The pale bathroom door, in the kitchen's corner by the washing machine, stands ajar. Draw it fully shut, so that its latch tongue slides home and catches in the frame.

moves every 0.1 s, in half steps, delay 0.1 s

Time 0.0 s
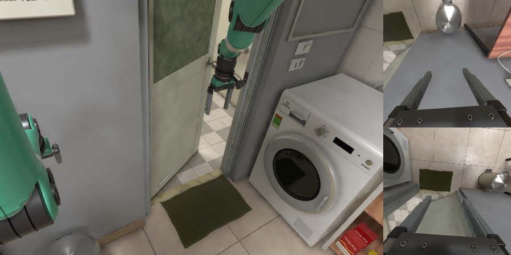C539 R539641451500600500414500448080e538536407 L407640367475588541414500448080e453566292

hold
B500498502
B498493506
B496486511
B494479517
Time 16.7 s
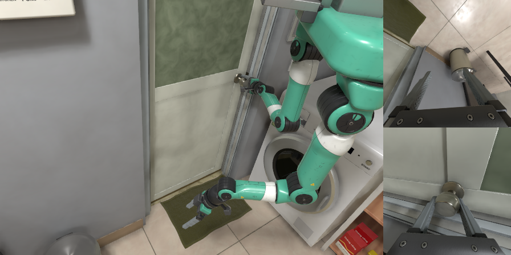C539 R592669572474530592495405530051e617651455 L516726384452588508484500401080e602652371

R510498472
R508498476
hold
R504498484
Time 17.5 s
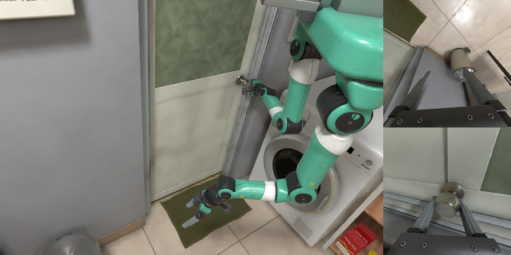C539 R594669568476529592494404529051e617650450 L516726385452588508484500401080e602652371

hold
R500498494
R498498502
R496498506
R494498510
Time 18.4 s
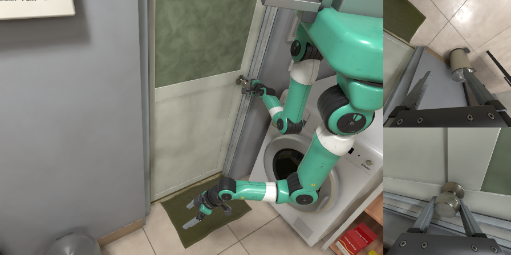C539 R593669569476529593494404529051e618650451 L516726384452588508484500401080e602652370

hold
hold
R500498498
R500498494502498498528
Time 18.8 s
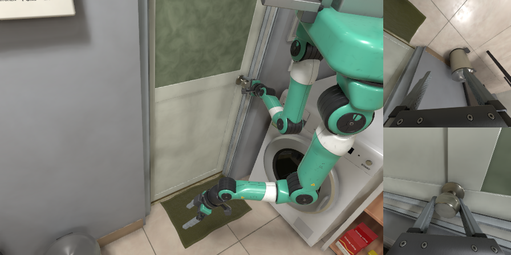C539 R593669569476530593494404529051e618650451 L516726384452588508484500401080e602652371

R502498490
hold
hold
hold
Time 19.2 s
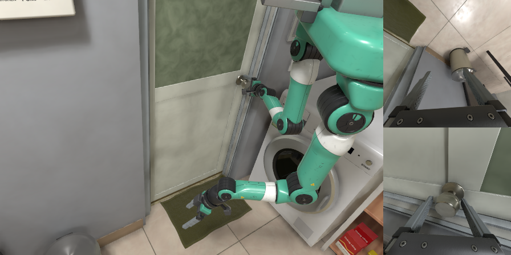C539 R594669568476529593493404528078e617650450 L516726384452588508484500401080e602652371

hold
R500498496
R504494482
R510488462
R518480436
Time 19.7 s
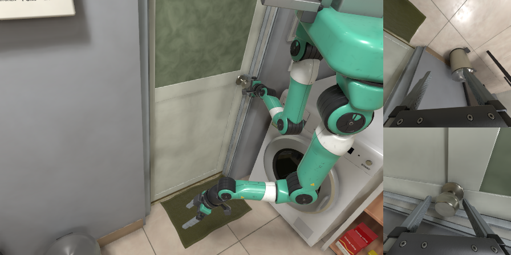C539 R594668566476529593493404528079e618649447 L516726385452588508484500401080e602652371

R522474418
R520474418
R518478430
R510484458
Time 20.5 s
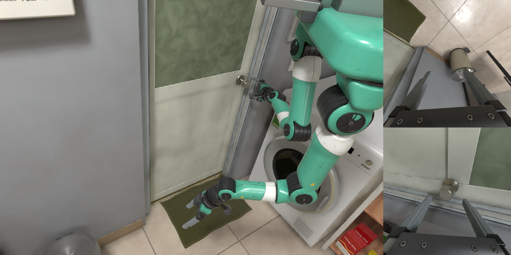C539 R598663549476529593492404528079e616642431 L516726384452588508484500401080e602652371

hold
hold
hold
hold
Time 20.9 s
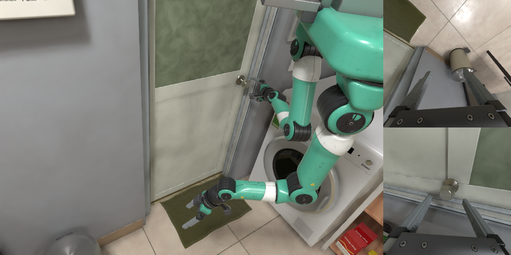C539 R598663549476529593493404528079e616642431 L516726384452588508484500401080e602652371

hold
hold
hold
hold
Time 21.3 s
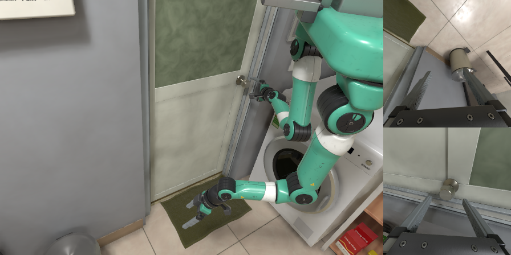C539 R598663549476529593493404528079e616642431 L516726384452588508484500401080e602652371

done
